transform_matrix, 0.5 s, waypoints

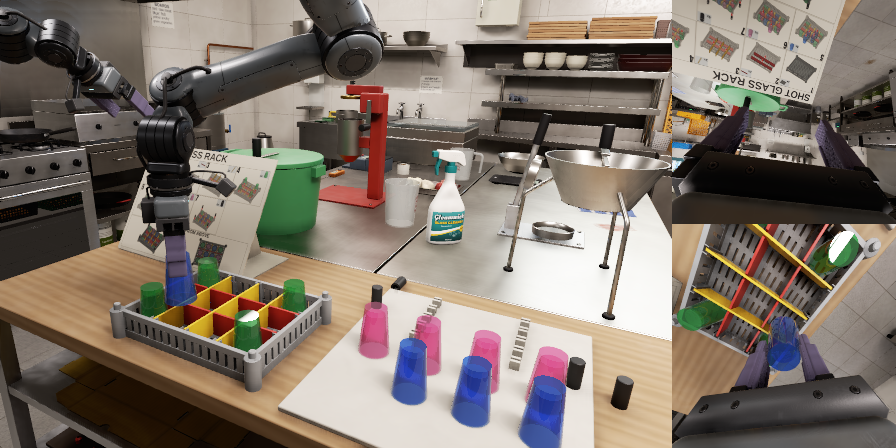R 156 -37 998, -1 -1 -100, -77 -64 1, 42. L 423 309 1216, 77 0 -64, 0 100 0, 94. Base. Camera -406 -550 1307, 88 36 -31, 38 -92 3
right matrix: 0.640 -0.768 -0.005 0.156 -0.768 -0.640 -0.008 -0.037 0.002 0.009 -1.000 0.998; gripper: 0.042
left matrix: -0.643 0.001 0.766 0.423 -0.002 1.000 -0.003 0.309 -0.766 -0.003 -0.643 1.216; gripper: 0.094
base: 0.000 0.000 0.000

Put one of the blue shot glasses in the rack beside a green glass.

right matrix: 0.639 -0.769 -0.004 0.155 -0.769 -0.639 -0.006 -0.037 0.002 0.006 -1.000 0.928; gripper: 0.028
left matrix: -0.643 0.001 0.766 0.423 -0.002 1.000 -0.003 0.309 -0.766 -0.004 -0.643 1.216
